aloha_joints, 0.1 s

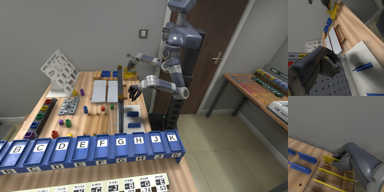R joints -91 44 110 105 -62 -49 69, 450 -220 887, 40 9 -91, 23 -97 0, 0, tips 14 38 124, 23 52 125, 5 52 124, -10 40 61, -19 35 59. L joints -51 -34 99 115 74 -93 -97, 312 393 968, 39 23 -89, -41 91 5, 18, tips 15 -30 124, 24 -63 126, 6 -63 125, -9 -40 65, -21 -39 60. Torso joints 656. Base. Camera 221 1179 1610, 1 -79 -61, -99 -9 10
[-0.895, -0.587, 1.723, 1.999, 1.299, -1.621, -1.695, 0.19, 0.015, -0.030, 0.124, 0.024, -0.063, 0.126, 0.006, -0.063, 0.125, -0.009, -0.040, 0.065, -0.021, -0.039, 0.060, -1.580, 0.767, 1.916, 1.841, -1.088, -0.863, 1.207, 0.00, 0.014, 0.038, 0.124, 0.023, 0.052, 0.125, 0.005, 0.052, 0.124, -0.010, 0.040, 0.061, -0.019, 0.035, 0.059, 0.656, 0.000, 0.000, 0.000]

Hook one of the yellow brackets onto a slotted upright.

[-0.895, -0.587, 1.723, 1.999, 1.299, -1.621, -1.695, 0.18, 0.015, -0.030, 0.124, 0.024, -0.063, 0.126, 0.006, -0.063, 0.125, -0.009, -0.040, 0.065, -0.021, -0.038, 0.060, -1.541, 0.815, 1.823, 1.934, -1.104, -0.951, 1.115, 0.01, 0.018, 0.064, 0.112, 0.021, 0.039, 0.120, 0.005, 0.041, 0.118, -0.010, 0.040, 0.061, -0.018, 0.036, 0.059, 0.656, 0.000, 0.000, 0.000]
